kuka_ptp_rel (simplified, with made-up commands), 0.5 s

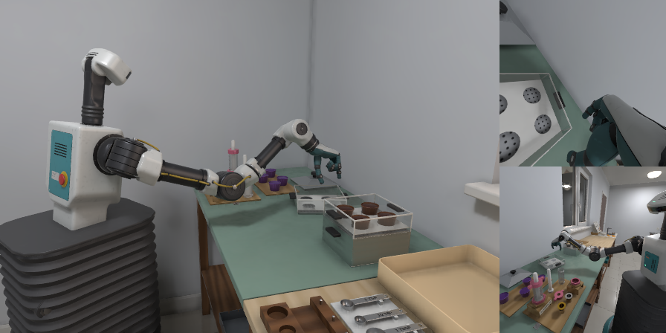R joints 71 22 63 -8 -83 1, 675 -510 142, -1 -30 -95, 91 -39 11, 41, tips 15 8 124, 14 86 126, 6 43 74, -10 40 66, -21 39 60. Torso joints 199. Base. Camera -504 -1128 521, 74 63 -25, 65 -76 -1

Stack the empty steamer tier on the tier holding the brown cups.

PTP_REL {A1 1.51, A2 -8.31, A3 -8.49, A4 -4.80, A5 5.54, A6 -11.15}
GRIP(40.9)
